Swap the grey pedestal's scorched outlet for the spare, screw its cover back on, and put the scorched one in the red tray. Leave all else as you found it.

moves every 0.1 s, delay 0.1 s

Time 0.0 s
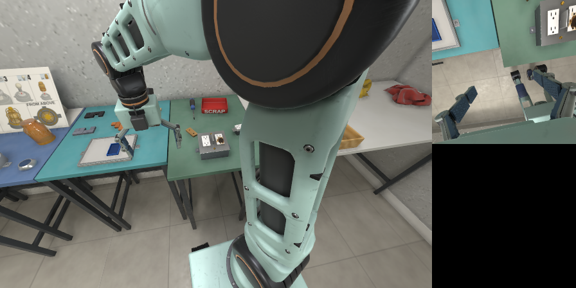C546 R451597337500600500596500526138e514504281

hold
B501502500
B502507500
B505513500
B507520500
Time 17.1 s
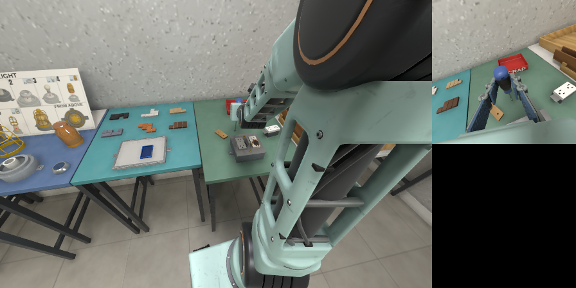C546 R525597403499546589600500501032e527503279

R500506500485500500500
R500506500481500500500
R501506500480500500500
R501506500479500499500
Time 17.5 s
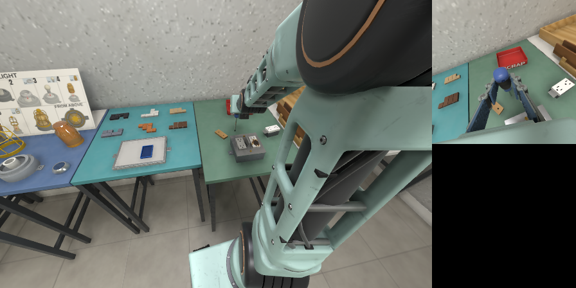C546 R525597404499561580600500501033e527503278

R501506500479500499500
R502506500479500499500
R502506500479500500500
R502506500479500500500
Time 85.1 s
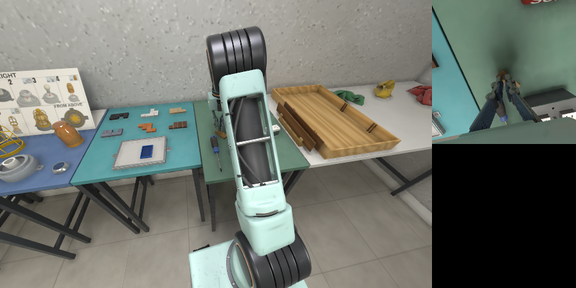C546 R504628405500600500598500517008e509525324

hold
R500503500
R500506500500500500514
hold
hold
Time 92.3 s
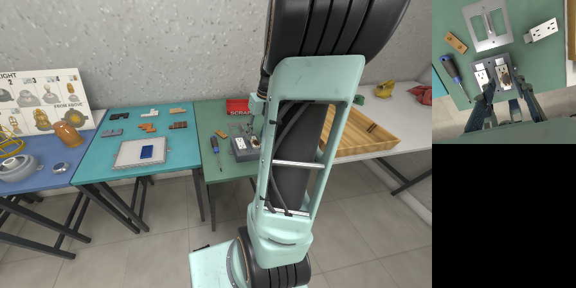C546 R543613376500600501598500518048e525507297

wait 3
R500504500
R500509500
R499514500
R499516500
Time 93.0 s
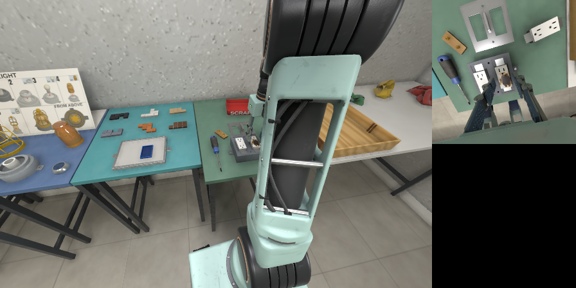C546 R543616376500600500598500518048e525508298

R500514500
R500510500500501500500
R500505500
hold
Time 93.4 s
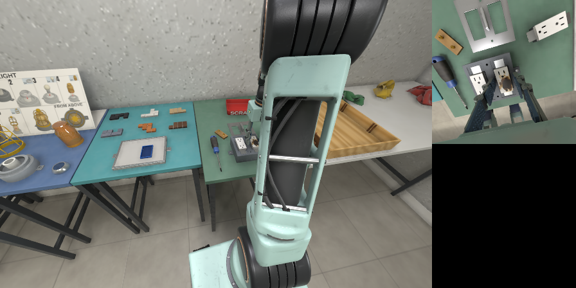C546 R543621376500600500598500517048e524509301

hold
R500500500500500500460
R500500500500500500460
R500500500500500500460
R500500500500500500461
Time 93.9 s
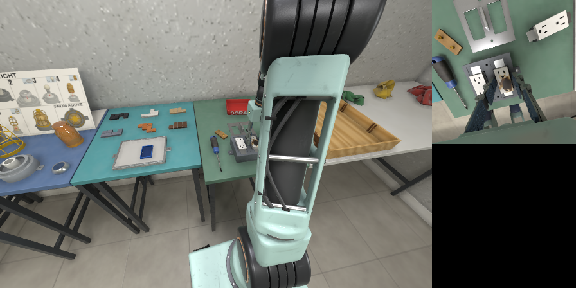C546 R543621376500600500599500517039e524509301

hold
hold
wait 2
R500493500
R500486500
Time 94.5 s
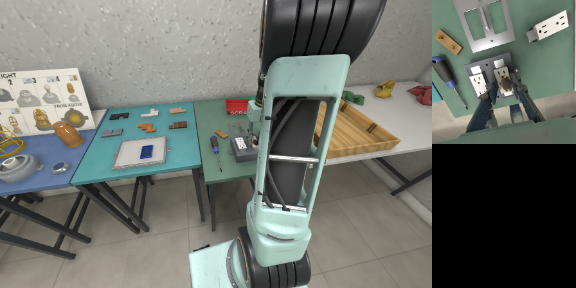C546 R543621376500600500599500517033e524509301

R500478500
R502473500
R514472499
R528477498
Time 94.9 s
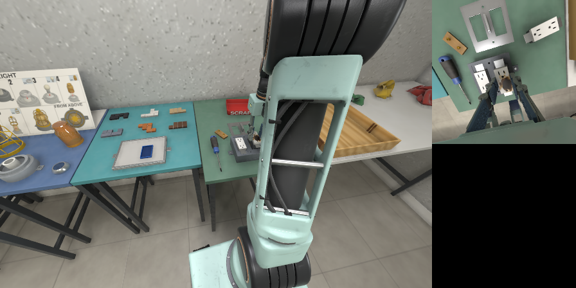C546 R543613376500600500598500517033e525507297

R544491497
R554507496
R550524496
R537534498
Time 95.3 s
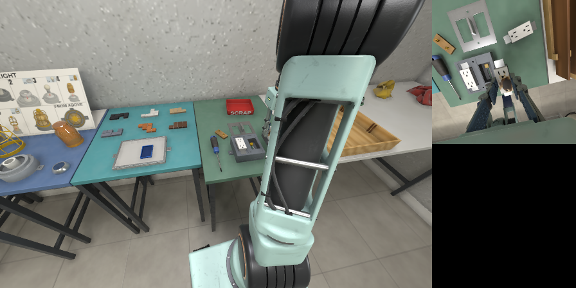C546 R561608374499600500598501517033e529508299

R521534499
R509528499
R501520499
R500514499
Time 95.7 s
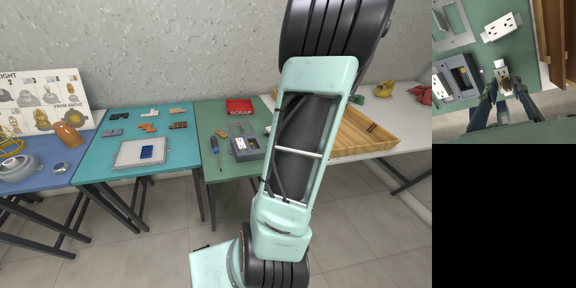C546 R571622374499600500599501517033e533512306

R500507500
hold
hold
R499502500500500500519
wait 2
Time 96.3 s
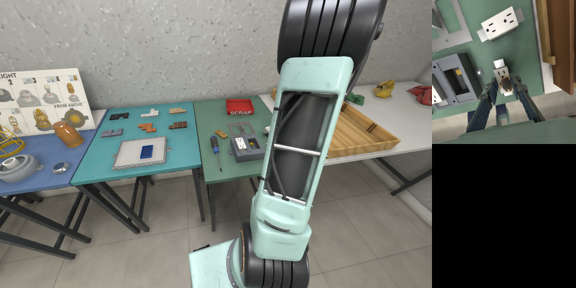C546 R571625374500600500598500517033e533512308

hold
hold
hold
hold
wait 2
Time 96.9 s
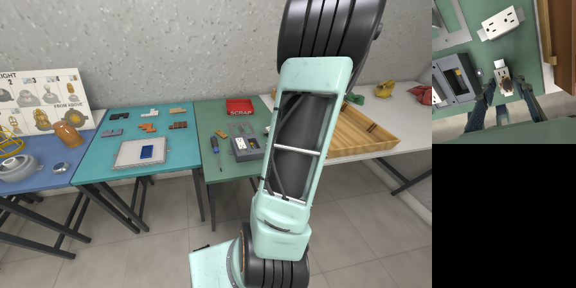C546 R571626374500600500598500517051e533512308

hold
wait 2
R500493500
R500487502500501500496
R501483508500508500500
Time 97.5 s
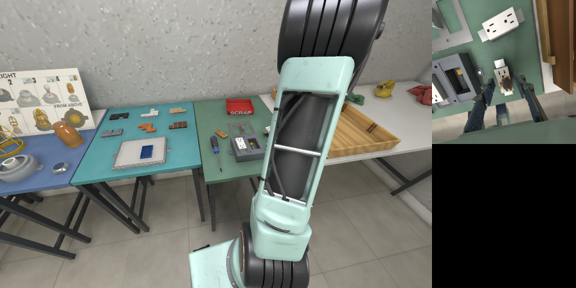C546 R571624374500600500599500517052e533512307

R501483516500518500500
R501486523500529500500
R500491528500537500500
R501495529500541500500
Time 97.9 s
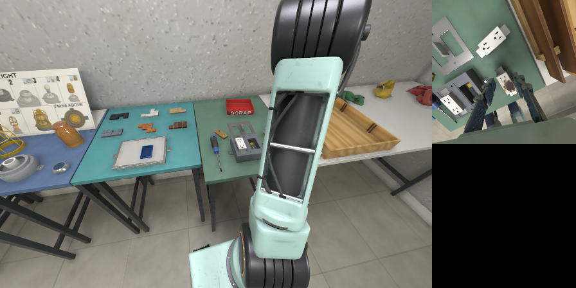C546 R572617382500600500599500484048e532513310

R501497528500542500500
R502497527500542500500e491517525
R501498528501541500500
R501500528501537500500
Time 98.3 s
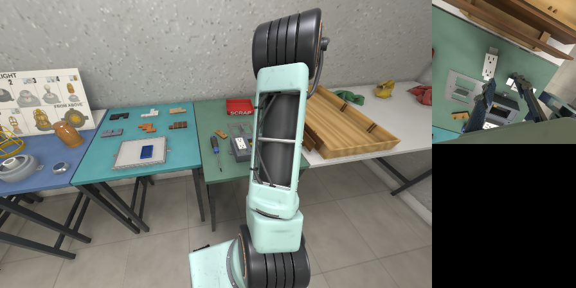C546 R572616394500600499571500429048e529520321

R501502525501531500500
R501504520500522500500
R500505513500514499500
R501504506
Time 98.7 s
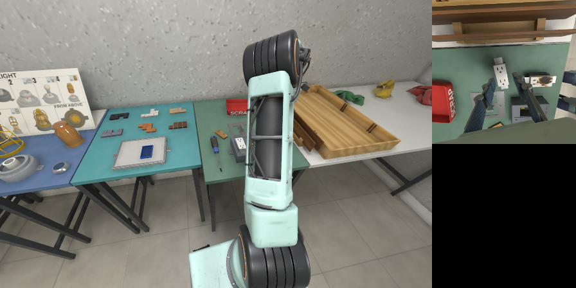C546 R572617403500600499537499407048e528528330

R500501501501502500500
hold
hold
hold
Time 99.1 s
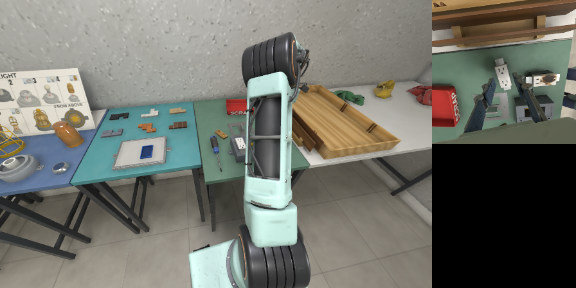C546 R572618404500600500533500406048e527529331

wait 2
R500504501
R499509501
R499514501
R499515500
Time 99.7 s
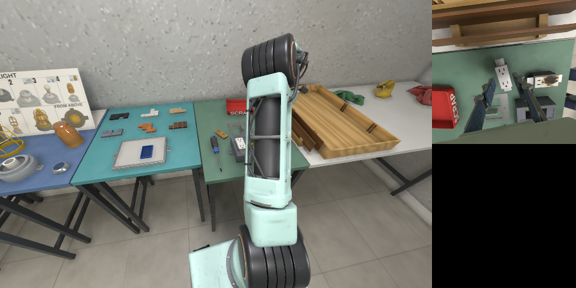C546 R572620404500600500533500406048e527530331

R500514500
R500511500
hold
hold
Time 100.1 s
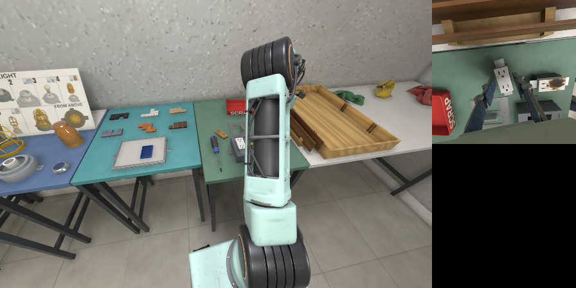C546 R572626404500600500534500406048e527531333

hold
R500500500500500500460
R500500500500500500460
R500500500500500500460
R500500500500500500463
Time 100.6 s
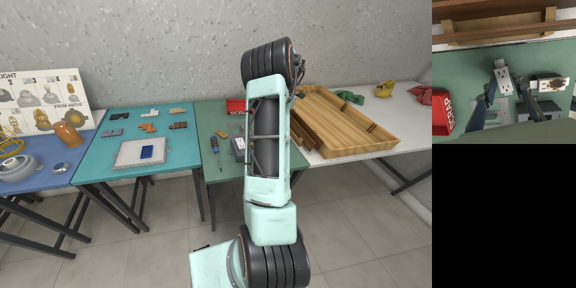C546 R572626405500600500534500406037e527531333

hold
hold
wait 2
R500494500
R499486499500498500500
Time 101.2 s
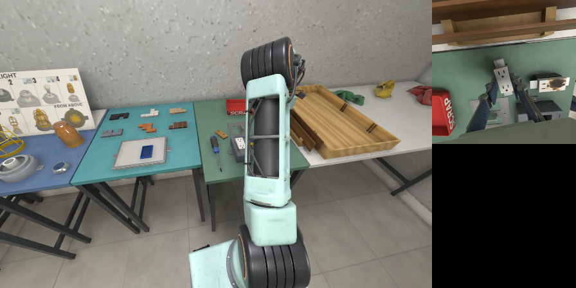C546 R572625404500600500534500406033e527531333

R495473495500489500500
R489466490500479500500
R481465482500469500500
R474470475499461500500
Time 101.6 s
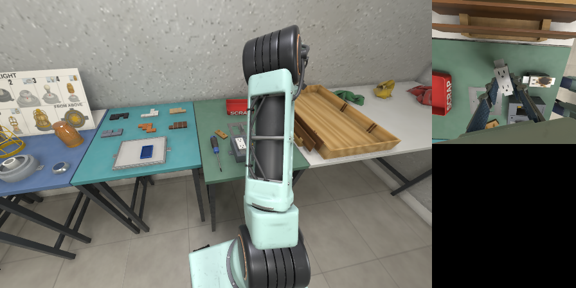C546 R569614401500600501553500415033e527526328

R471478471499458500500
R470485470499458500500
R469492469499459500500
R467497468499459500500
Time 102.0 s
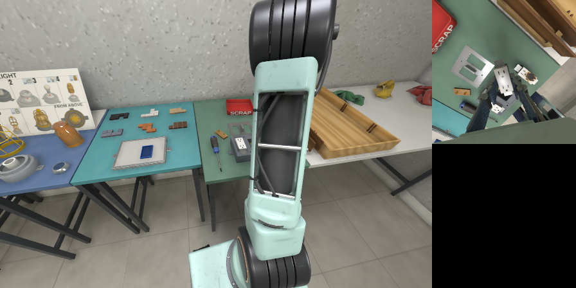C546 R556605389501600501593500463033e525514312

R470506470499464501500
R474513474499471501500
R483516483499480500500
R492513493499489500500
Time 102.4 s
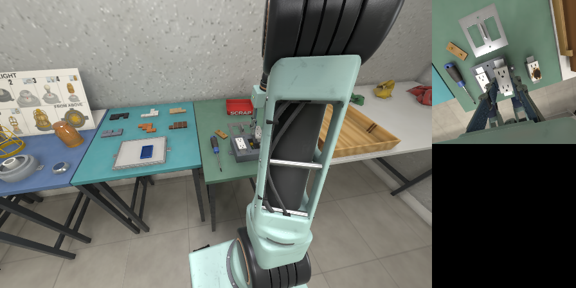C546 R544608377500600501599500511033e524508298

R498508498
hold
hold
hold
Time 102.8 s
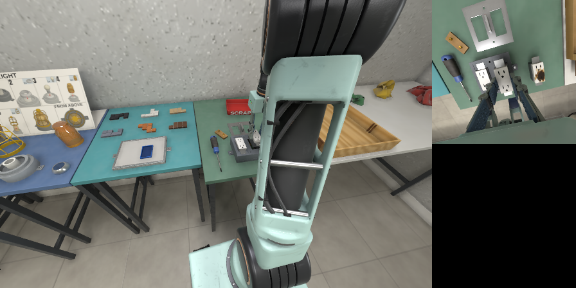C546 R543611376500600500598500517033e524507297

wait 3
R500501500
R499504500
R499508500
R500511500
R500514500
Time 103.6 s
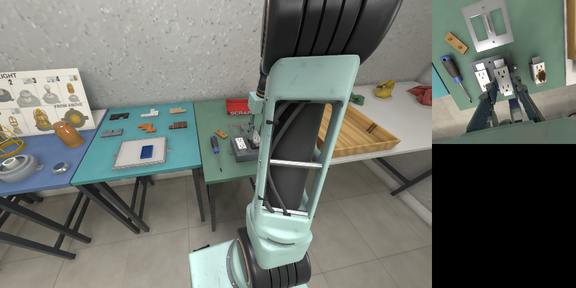C546 R543613376500600500598500517033e524508298

R500516500
R500515500
R500513500
R500508500
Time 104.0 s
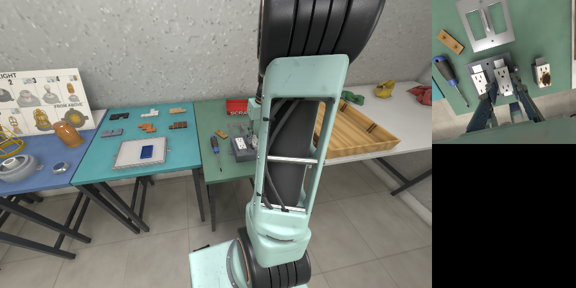C546 R543620376500600500598500517033e524509301

hold
hold
R500501500500500500515
hold
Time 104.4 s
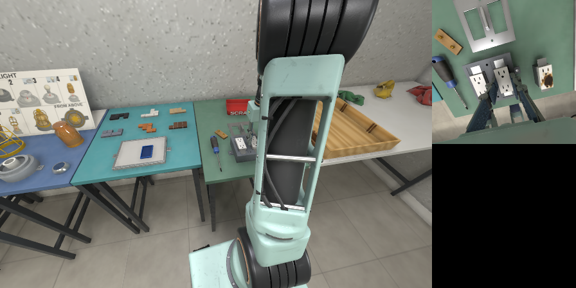C546 R543621376500600500598500517033e524509302

hold
hold
hold
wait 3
R500495500
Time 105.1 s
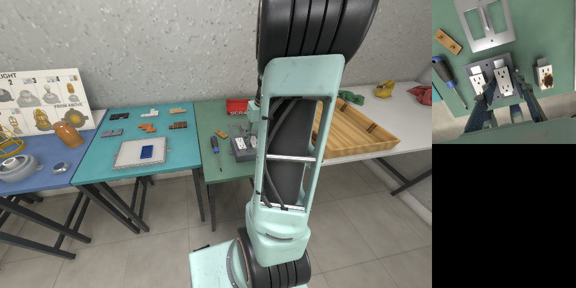C546 R543621376500600500598500517047e523509302

R500489501500500500490
R499482508500500500477
R496481518
R492488534
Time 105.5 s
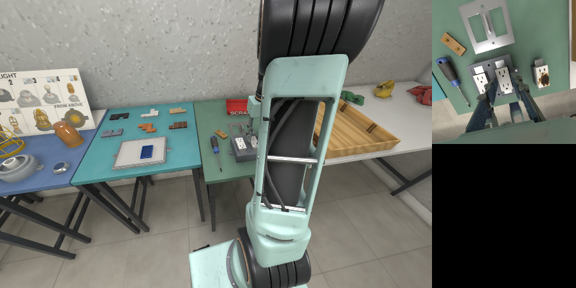C546 R543616378500600500598500517032e524509301

R489496548e490519537
R489504555
R488509555
R489514547
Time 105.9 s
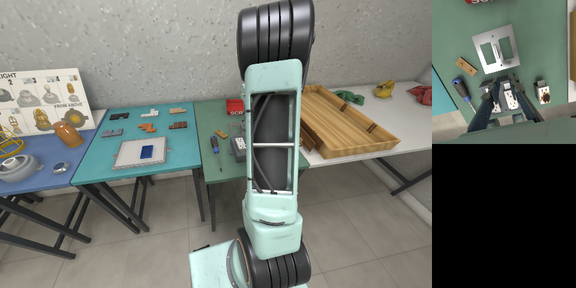C546 R538615398500600499598500517025e520516315

R492516537
R495515524
R498512512
R499506504
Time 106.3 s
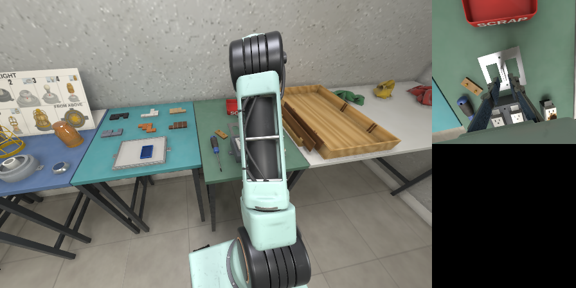C546 R535621412500600499598500517025e519528329

hold
R500500500501499500500
hold
hold
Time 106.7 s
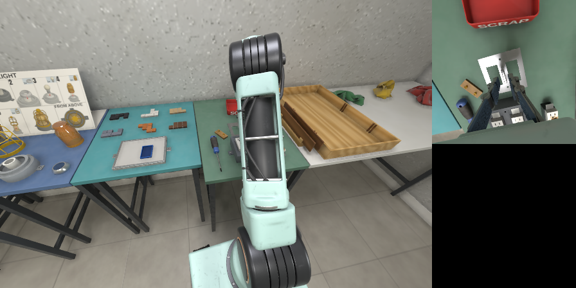C546 R534622413500600500598500518025e519528330

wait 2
R500504500
R500508500
R500513500
R500514500
